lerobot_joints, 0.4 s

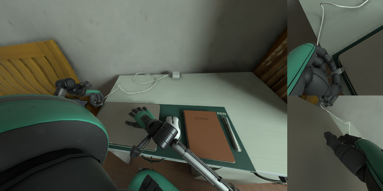R joints 45 3 -77 106 20 -53 15, 303 270 760, 10 31 -95, 26 91 32, 23, tips 68 88 86, 31 122 114, 6 131 120, -20 123 115, -44 104 100. L joints -28 32 65 114 64 -89 2, 254 557 778, -17 -28 -94, -86 -42 28, 0, tips 18 -37 107, 19 -57 108, 7 -44 63, -10 -43 57, -22 -42 51. Torso joints 169. Base. Head 39 35. Camera 164 56 1213, 49 51 -71, 62 -77 -14
{"right_j1.pos": 45.1, "right_j2.pos": 3.1, "right_j3.pos": -77.3, "right_j4.pos": 106.2, "right_j5.pos": 20.2, "right_j6.pos": -53.3, "right_j7.pos": 15.0, "right_grip.pos": 24, "right_thumb_x.pos": 68.3, "right_thumb_y.pos": 88.1, "right_thumb_z.pos": 86.4, "right_index_x.pos": 30.7, "right_index_y.pos": 122.2, "right_index_z.pos": 114.4, "right_middle_x.pos": 5.6, "right_middle_y.pos": 131.0, "right_middle_z.pos": 120.4, "right_ring_x.pos": -19.9, "right_ring_y.pos": 122.6, "right_ring_z.pos": 115.4, "right_little_x.pos": -44.2, "right_little_y.pos": 104.3, "right_little_z.pos": 99.7, "left_j1.pos": -28.1, "left_j2.pos": 32.5, "left_j3.pos": 64.5, "left_j4.pos": 113.9, "left_j5.pos": 64.2, "left_j6.pos": -89.2, "left_j7.pos": 2.1, "left_grip.pos": 0, "left_thumb_x.pos": 18.0, "left_thumb_y.pos": -36.6, "left_thumb_z.pos": 106.5, "left_index_x.pos": 18.5, "left_index_y.pos": -56.7, "left_index_z.pos": 107.6, "left_middle_x.pos": 6.6, "left_middle_y.pos": -44.4, "left_middle_z.pos": 63.1, "left_ring_x.pos": -9.9, "left_ring_y.pos": -42.9, "left_ring_z.pos": 56.7, "left_little_x.pos": -22.1, "left_little_y.pos": -42.0, "left_little_z.pos": 51.3, "t1.pos": 168.8, "forward.pos": 0.0, "left.pos": 0.0, "turn_left.pos": 0.0, "pan.pos": 39.2, "tilt.pos": 35.4}

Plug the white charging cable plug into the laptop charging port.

{"right_j1.pos": 45.0, "right_j2.pos": 2.9, "right_j3.pos": -77.4, "right_j4.pos": 106.2, "right_j5.pos": 20.0, "right_j6.pos": -53.4, "right_j7.pos": 15.1, "right_grip.pos": 25, "right_thumb_x.pos": 68.6, "right_thumb_y.pos": 87.9, "right_thumb_z.pos": 86.4, "right_index_x.pos": 30.8, "right_index_y.pos": 122.5, "right_index_z.pos": 114.5, "right_middle_x.pos": 5.6, "right_middle_y.pos": 131.2, "right_middle_z.pos": 120.3, "right_ring_x.pos": -20.0, "right_ring_y.pos": 122.7, "right_ring_z.pos": 115.3, "right_little_x.pos": -44.4, "right_little_y.pos": 103.7, "right_little_z.pos": 99.6, "left_j1.pos": -28.1, "left_j2.pos": 32.5, "left_j3.pos": 64.5, "left_j4.pos": 113.9, "left_j5.pos": 64.2, "left_j6.pos": -89.2, "left_j7.pos": 2.1, "left_grip.pos": 0, "left_thumb_x.pos": 18.8, "left_thumb_y.pos": -43.3, "left_thumb_z.pos": 103.4, "left_index_x.pos": 19.8, "left_index_y.pos": -50.0, "left_index_z.pos": 103.9, "left_middle_x.pos": 6.6, "left_middle_y.pos": -44.4, "left_middle_z.pos": 63.0, "left_ring_x.pos": -9.9, "left_ring_y.pos": -43.1, "left_ring_z.pos": 56.6, "left_little_x.pos": -21.8, "left_little_y.pos": -42.0, "left_little_z.pos": 51.2, "t1.pos": 168.9, "forward.pos": 0.0, "left.pos": 0.1, "turn_left.pos": 0.0, "pan.pos": 39.2, "tilt.pos": 35.4}
